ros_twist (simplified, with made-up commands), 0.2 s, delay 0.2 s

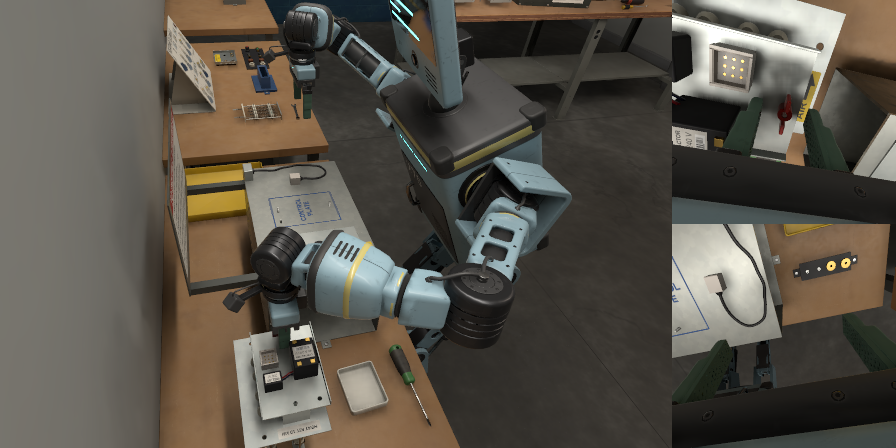R 364 -301 1142, -1 1 -100, 0 -100 -1, 110. L 539 324 993, 0 0 -100, -2 -100 0, 42. Base. Camera 618 822 1715, -24 -71 -66, -96 27 6

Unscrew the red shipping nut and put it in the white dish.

right_twist: {linear: {x: 0.000, y: 0.000, z: 0.000}, angular: {x: 0.00, y: 0.00, z: 0.00}}
right_gripper: {position: 0.110}
left_twist: {linear: {x: 0.000, y: 0.000, z: 0.000}, angular: {x: 0.00, y: 0.00, z: 0.00}}
left_gripper: {position: 0.001}
cmd_vel: {linear: {x: 0.000, y: 0.000}, angular: {z: 0.00}}
